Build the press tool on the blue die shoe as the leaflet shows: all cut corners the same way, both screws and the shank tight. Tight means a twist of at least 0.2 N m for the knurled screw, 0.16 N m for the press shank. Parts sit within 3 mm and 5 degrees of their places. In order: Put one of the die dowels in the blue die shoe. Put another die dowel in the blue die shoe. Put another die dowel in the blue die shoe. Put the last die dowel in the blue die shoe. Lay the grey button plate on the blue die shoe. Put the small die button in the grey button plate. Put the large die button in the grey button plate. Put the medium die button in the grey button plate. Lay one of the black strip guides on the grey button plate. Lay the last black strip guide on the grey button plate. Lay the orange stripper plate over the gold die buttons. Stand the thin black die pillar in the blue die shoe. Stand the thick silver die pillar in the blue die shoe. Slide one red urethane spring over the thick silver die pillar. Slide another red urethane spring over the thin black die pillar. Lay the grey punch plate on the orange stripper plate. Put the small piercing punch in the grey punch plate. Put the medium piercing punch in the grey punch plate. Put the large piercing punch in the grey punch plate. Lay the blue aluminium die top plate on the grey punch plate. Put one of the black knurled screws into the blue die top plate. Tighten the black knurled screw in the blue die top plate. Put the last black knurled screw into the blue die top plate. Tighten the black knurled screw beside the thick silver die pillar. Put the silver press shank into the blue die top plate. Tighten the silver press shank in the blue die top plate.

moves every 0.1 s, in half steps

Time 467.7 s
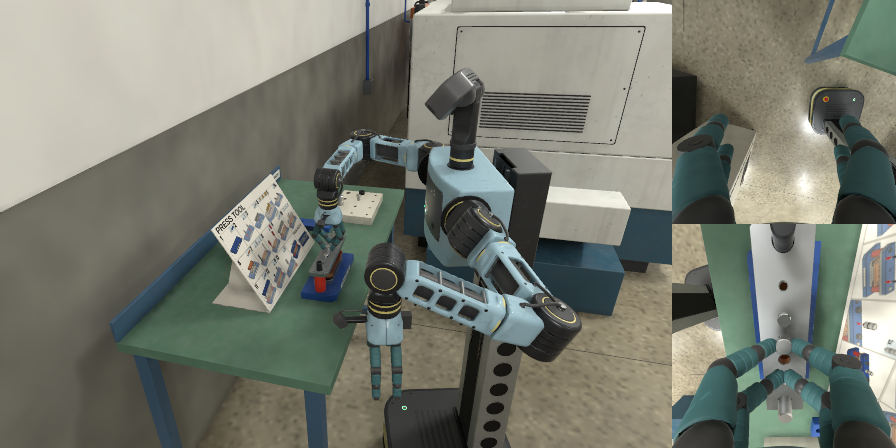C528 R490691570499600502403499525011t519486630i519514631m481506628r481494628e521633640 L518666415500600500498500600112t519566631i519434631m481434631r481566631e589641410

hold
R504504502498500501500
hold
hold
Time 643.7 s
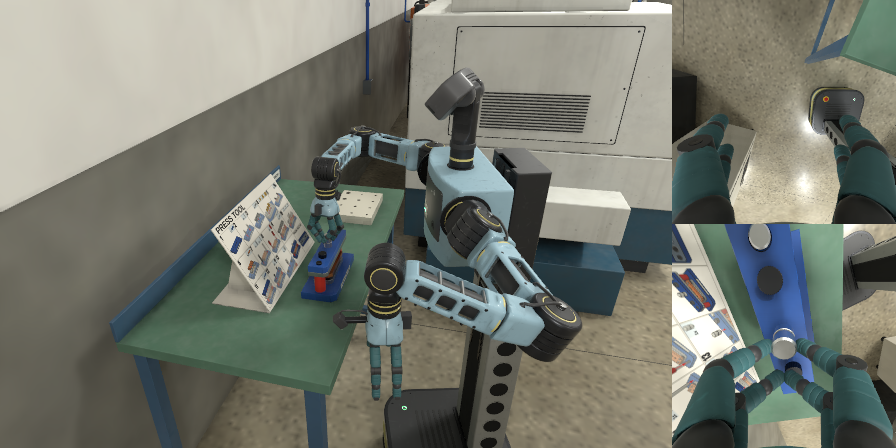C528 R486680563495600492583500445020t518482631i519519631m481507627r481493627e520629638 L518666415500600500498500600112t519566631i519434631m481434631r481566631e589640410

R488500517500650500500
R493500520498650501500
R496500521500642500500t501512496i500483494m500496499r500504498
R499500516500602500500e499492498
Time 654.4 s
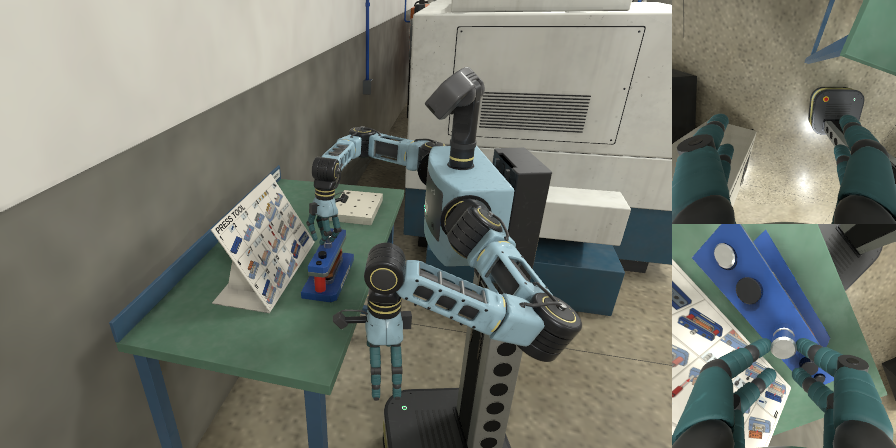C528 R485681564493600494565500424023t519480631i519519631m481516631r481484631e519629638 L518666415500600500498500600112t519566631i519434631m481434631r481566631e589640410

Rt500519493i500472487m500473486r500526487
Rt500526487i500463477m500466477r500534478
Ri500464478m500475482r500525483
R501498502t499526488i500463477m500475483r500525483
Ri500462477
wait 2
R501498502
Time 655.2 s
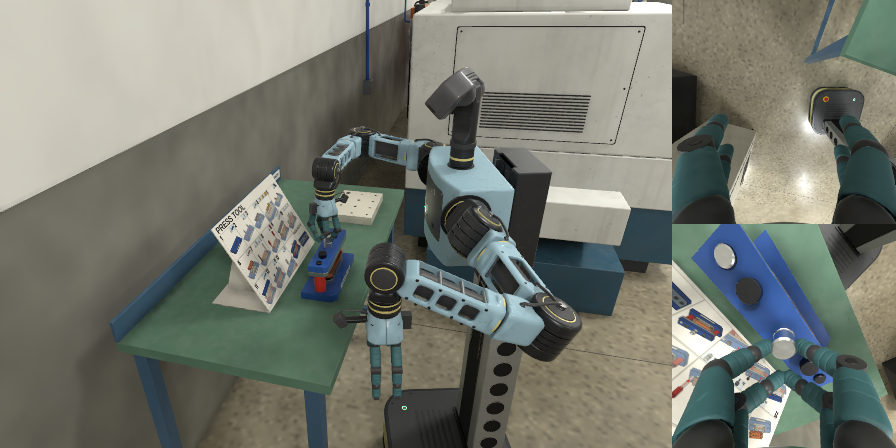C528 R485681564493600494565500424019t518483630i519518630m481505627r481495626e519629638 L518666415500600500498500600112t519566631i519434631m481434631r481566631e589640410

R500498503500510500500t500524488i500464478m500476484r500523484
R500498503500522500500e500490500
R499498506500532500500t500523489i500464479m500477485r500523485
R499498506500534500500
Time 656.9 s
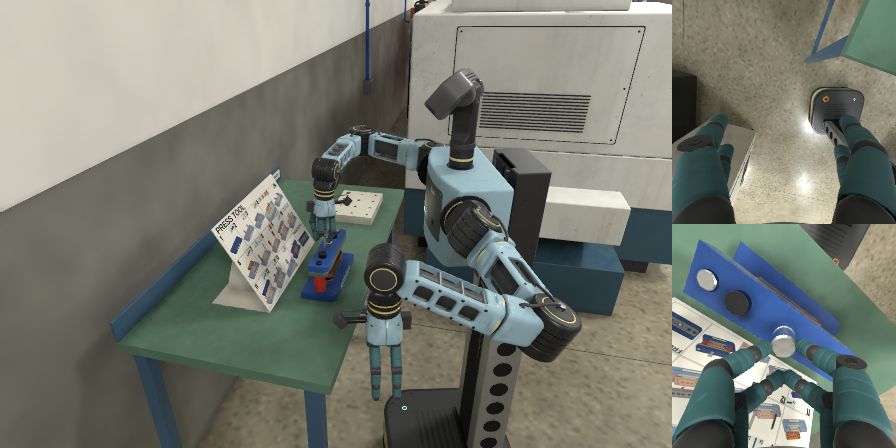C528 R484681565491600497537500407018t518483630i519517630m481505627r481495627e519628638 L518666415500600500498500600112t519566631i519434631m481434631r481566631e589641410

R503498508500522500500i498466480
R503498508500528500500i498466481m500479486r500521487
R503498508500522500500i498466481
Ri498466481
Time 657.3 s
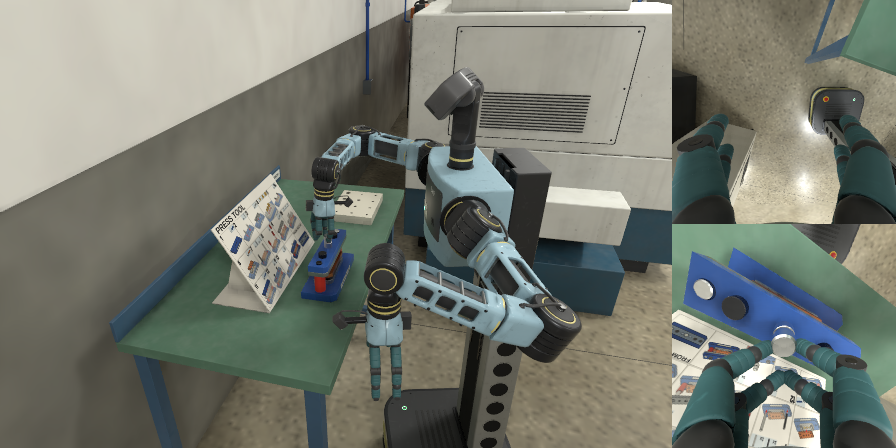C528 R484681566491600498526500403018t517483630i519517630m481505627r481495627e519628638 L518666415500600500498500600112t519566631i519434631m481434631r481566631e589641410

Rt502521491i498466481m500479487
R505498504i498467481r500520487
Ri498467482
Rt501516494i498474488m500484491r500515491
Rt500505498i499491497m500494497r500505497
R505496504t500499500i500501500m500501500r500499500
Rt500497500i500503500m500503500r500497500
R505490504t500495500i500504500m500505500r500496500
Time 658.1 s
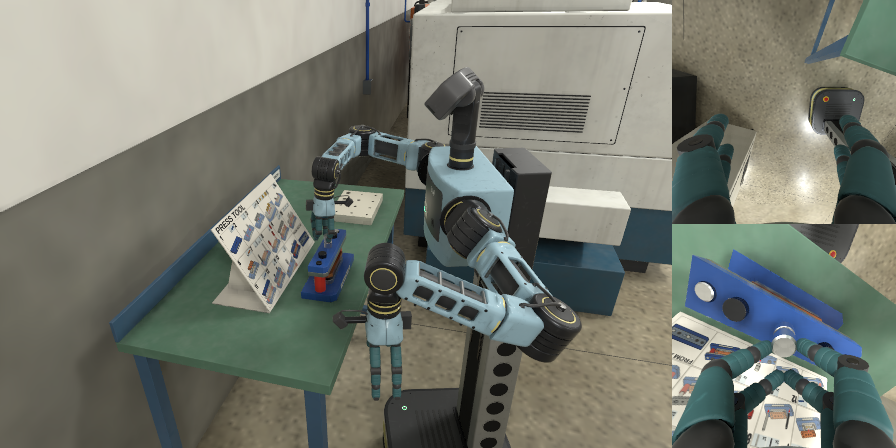C528 R484680566491600498524500403023t517481630i519520631m481507627r481493627e519628638 L518666415500600500498500600112t519566631i519434631m481434631r481566631e589641410

R504468502t501482500i500517500m500522503r500478503
R505440506i500518500m500525504r500475504
R508416524500498497500t501489500i500512500m500522503r500478503
R515406546501498492500m500513501r500487501
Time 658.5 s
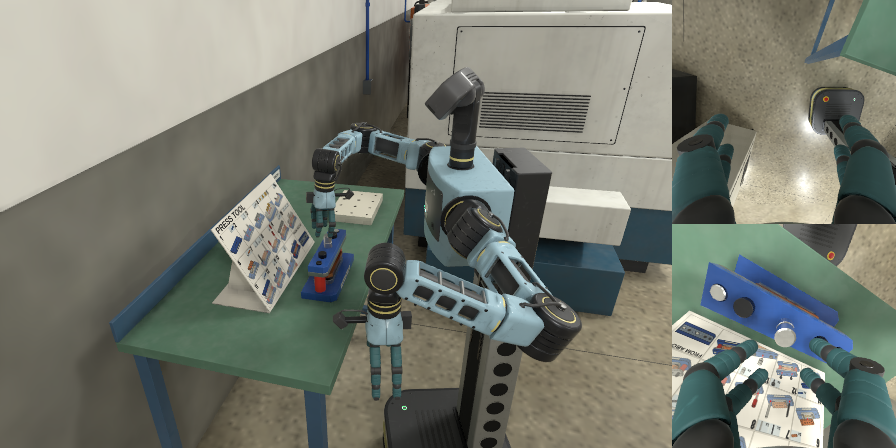C528 R485672567491600498524500403055t518464631i519536631m481529631r481471631e520625638 L518666415500600500498500600112t519566631i519434631m481434631r481566631e589641410

R521406567503496488500m500507500
R525410576505496486500r500496500
R525424572503496488500
R520440560503496490500
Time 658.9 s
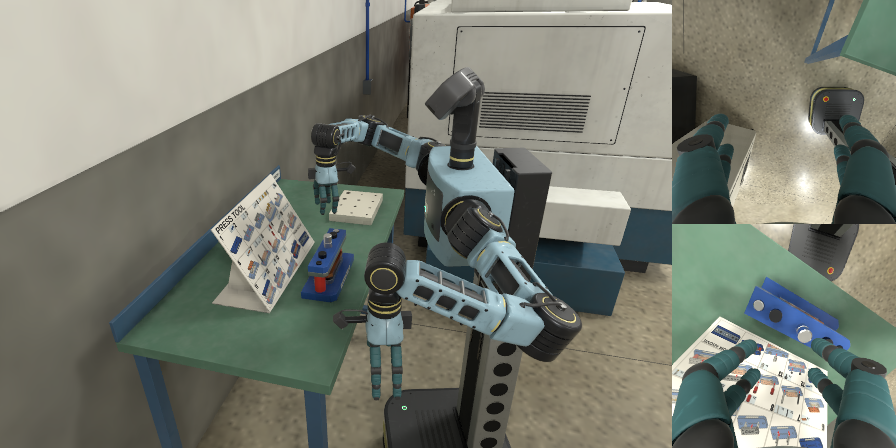C528 R488657578497600499526500403055t518464631i519536631m481535631r481465631e526621644 L518666415500600500498500600112t519566631i519434631m481434631r481566631e589641410

R514464537502498493500
hold
hold
hold
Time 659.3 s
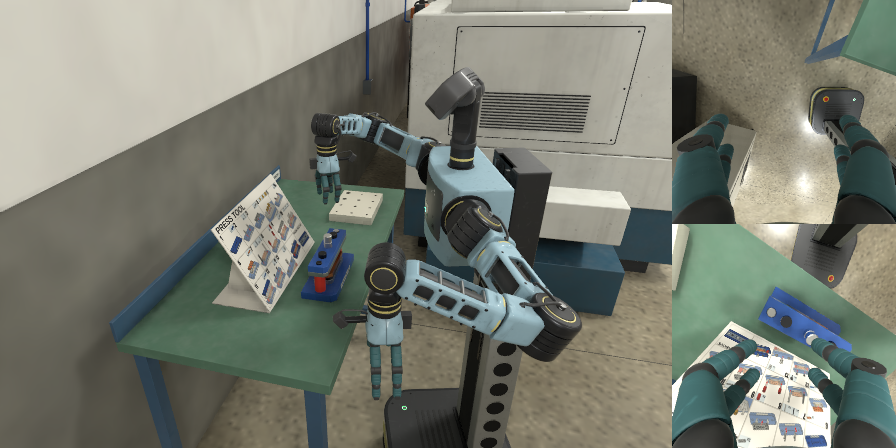C528 R490653583500600500527500404055t518464631i519536631m481535631r481464631e528620646 L518666415500600500498500600112t519566631i519434631m481434631r481566631e589641410

hold
R504498502
hold
hold
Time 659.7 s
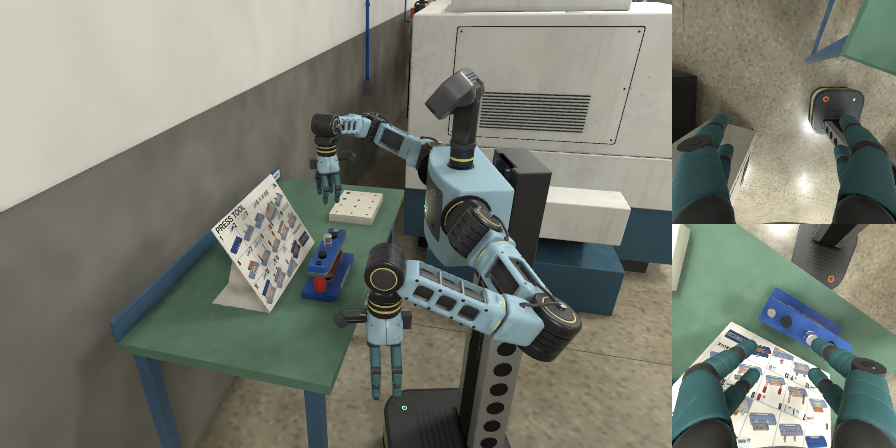C528 R490653583500600500527500404055t518464631i519536631m481535631r481464631e528620645 L518666415500600500498500600112t519566631i519434631m481434631r481566631e589641410

hold
R501500502
hold
hold
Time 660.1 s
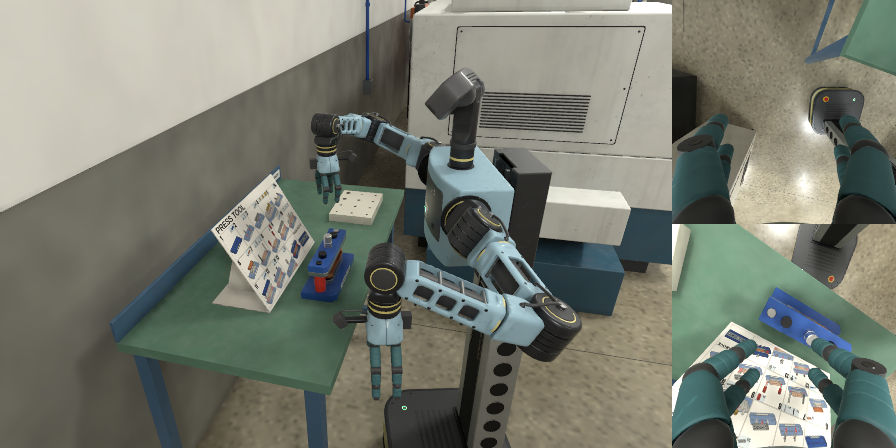C528 R490653583500600500527500404055t518464631i519536631m481535631r481464631e528620645 L518666415500600500498500600112t519566631i519434631m481434631r481566631e589641410

done
